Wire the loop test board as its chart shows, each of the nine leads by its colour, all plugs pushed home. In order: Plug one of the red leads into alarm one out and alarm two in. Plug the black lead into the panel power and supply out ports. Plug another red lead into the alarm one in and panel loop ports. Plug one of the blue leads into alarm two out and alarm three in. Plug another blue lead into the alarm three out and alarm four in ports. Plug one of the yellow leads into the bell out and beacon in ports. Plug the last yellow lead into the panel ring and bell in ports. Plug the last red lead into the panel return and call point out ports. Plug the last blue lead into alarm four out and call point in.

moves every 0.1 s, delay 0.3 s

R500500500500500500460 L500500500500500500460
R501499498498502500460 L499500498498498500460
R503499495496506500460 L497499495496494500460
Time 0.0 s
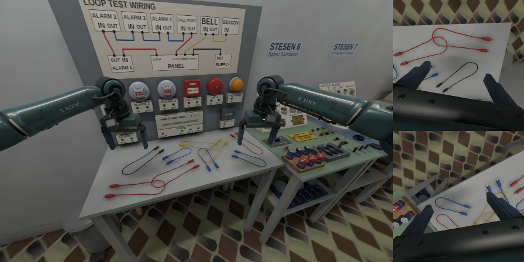C531 R557579356500600501400500496110e601534296 L438579349500600501400500497110e394538289 E498531

R506498490493512500460 L493497490493488499460
R510496484489518501460 L489496485489482498460
R513495481486522503460 L487496482486478497460e494494494
R514496480485524504460 L487496481485477495460e492490492
R513496480485524505465 L486494481485476494465e490491490
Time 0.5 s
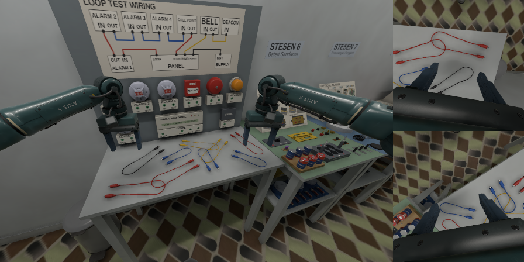C532 R559578353500600492400500510077e601534296 L436578346502600492401500484076e394538289 E498531

R513495480485524506500 L485495481486476493500e486496486
R514495480486524508500 L486495482487476491500e483504483
R515496480487524509500 L485495482488475490500
R514496480488523510500 L485496482489476489500
R514495481489524511500 L485496481490477488500
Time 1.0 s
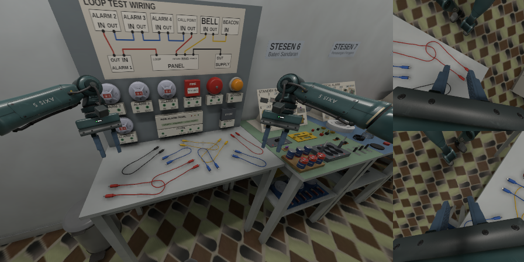C532 R567576342481593469415500553032e607536292 L428576335522593470419500442031e389535284 E498531

R514496481490524512500 L485496482491477487500
R514496482492522512500 L485496483492478487500
R513497485494518511500 L487497486494482489500
R509497490496513508500 L491498490497487493500
R504499495498507504500 L496499495499493496500
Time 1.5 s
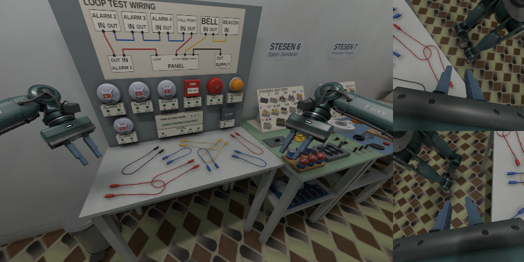C532 R575574331447578468448500585029e620541278 L420574326556578471453500412028e377540270 E498531

R501500498
L499500500
R501500500499500500500
L500500500500500500500
R500500500500500500500
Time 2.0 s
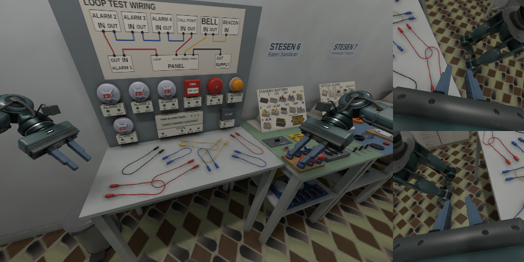C531 R578573327435571474463500593029e626543268 L417573322567571478469500405028e371542259 E498531

R499503500 L500502500
R500509500e500506500 L500509500e501506501
R500517500e500515500 L500517500e500515501
R500523500e500521500 L500523501e500521500
R500525500e500521500 L500525500e500521500
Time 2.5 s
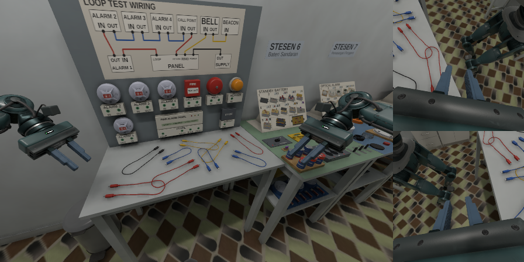C531 R578573327434571474463500593029e626543268 L416573322567571478469500405028e371542259 E498531

R500523500e500521500 L500523500e500521500
R500521501e500521500 L500521500e500522500
R500520500e500521500 L500521500e500522500
R500519500e500520500 L500519500e500520500
R500515500e500519500 L500515500e500519501
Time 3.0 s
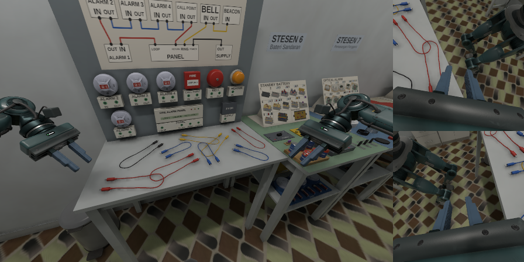C531 R578574327434571474463500593029e626541268 L416574322567571478469500405028e371541259 E498531

R500508500e500513501 L500508500e501513501
R500502500
hold
hold
hold
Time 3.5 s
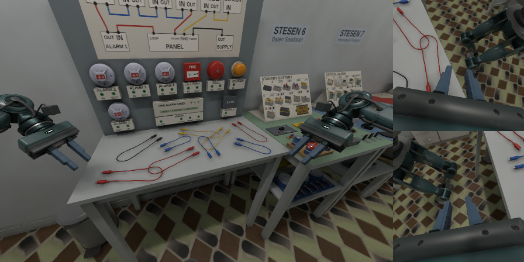C532 R578572327434571474463500593029e626542268 L416572322567571478469500405028e371541259 E498531

L500501500
B502502502
B508507508
B515514515
B521521521
B526526525
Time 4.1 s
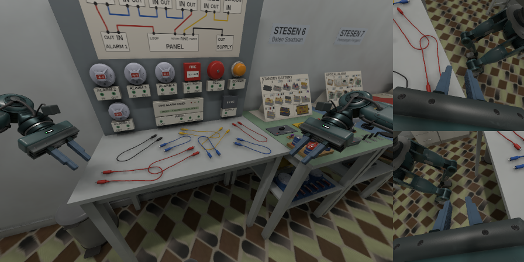C531 R578573327434571474463500593029e626542268 L416573322567571478469500405028e371542260 E498531

B530530530
B533533533
B534535534
B534535534
B533533533
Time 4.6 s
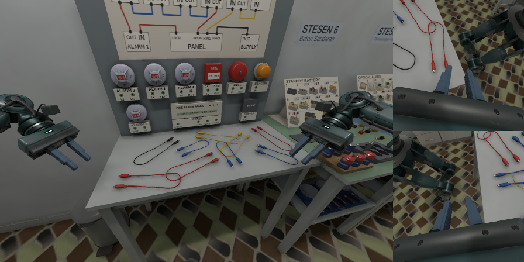C531 R578573327434571474463500593029e626542268 L416573322567571478469500405028e371542259 E498531

B530530530
B526527527
B521522522
B515515516
B509508509
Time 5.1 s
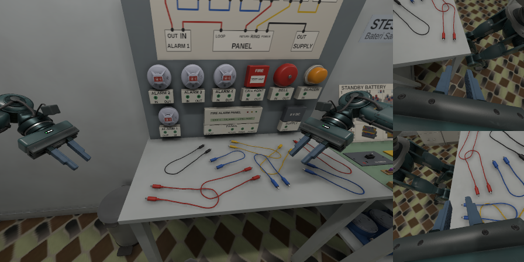C532 R578573327435571474463500593029e626542268 L416573322567571478469500405028e371542259 E498531

hold
hold
hold
hold
hold
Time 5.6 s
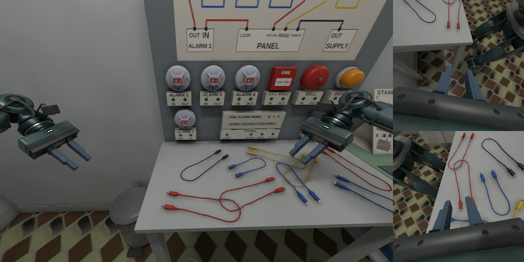C532 R578573327435571474463500593029e626542268 L416573322567571478469500405028e371542259 E498531

R492502499500501500500
R483504497500503500500
R470506496500506500500
R459509495500508500500
R452511493500508500500
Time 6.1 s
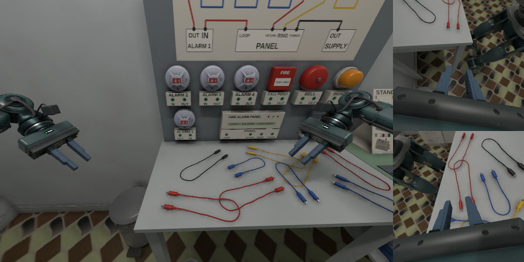C531 R577573327434571474463500593029e626542268 L416573322567571478469500405028e371542259 E498531

R449511492500509500500
R449511493500510500500
R448512493500510501500e496500509
R447512493500509501500e493499513
R448511493500509500500e491499517
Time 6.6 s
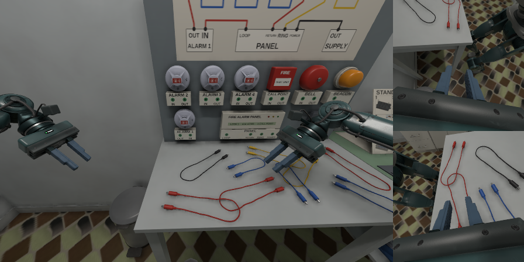C531 R554578324432571484477500597029e627544267 L416573322567571478469500405028e371542259 E498531

R448512493500510500500
R448512492500510500500
R448512492500509500500
R449511493501509500500
R451510494501509500500
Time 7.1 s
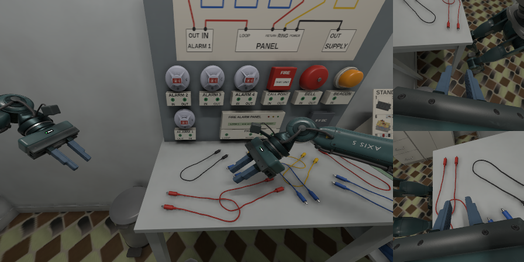C531 R526584320430571496494500600029e622544275 L416573322567571478469500405028e371542259 E498531

R454510494500509501500e469493530
R465508495500507501500
R478505497501504500500
R489502499
R496500500500501500500
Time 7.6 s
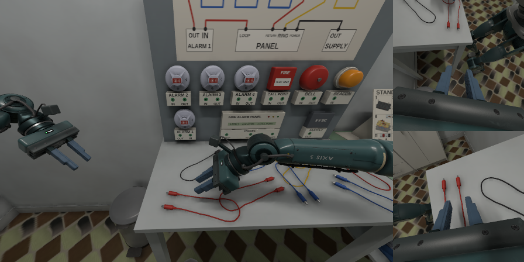C531 R498591316430571508511501599029e608542291 L416573322567571478469500405028e371542259 E498531

hold
hold
R496504502
R491509504
R484514505500499500500
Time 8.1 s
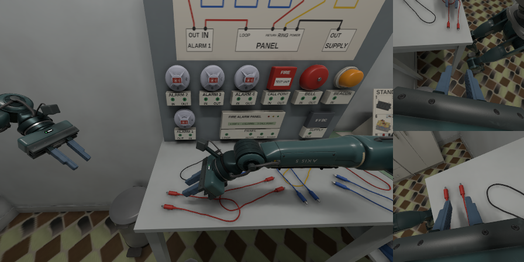C531 R492592315430571511515500599029e603542295 L416572322567571478469500405028e371542259 E498531

R479517507
R478518507
R480518506
R486515504
R492512503
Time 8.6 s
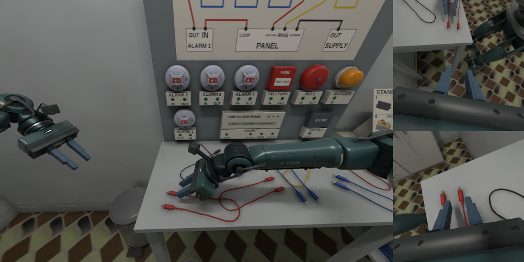C531 R486597317430571510514500599029e597545299 L416572322567571478469500405028e371542259 E498531

R496508502
R498507500e495499502
Re498500501
hold
R498507500499499499500
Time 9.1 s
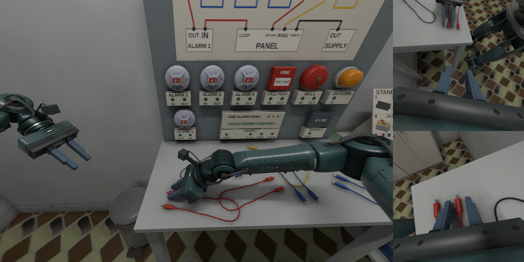C531 R479604320430570511514500599028e590549303 L416572322567571478469500405028e371542260 E498531

hold
hold
R499505500
R500502500
hold
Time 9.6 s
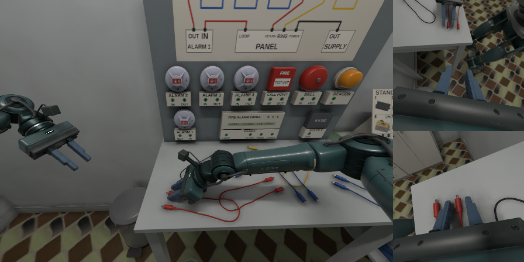C531 R479604320430570511514499599028e590549303 L416573322567571478469500405028e371542260 E498531

hold
R500502500499500500472
hold
hold
hold
R500502498
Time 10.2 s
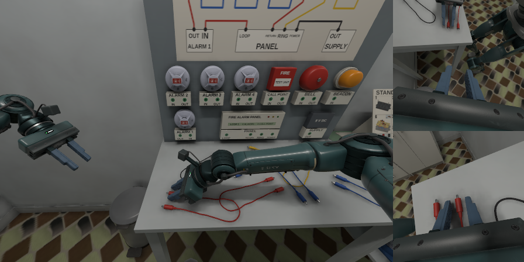C531 R479604320430571510514500599026e590549303 L416573322567571478469500405028e371542259 E498531

hold
R500501499
R500497499
R501490499500500500500
R505478500501501501500
R511469500500502502500
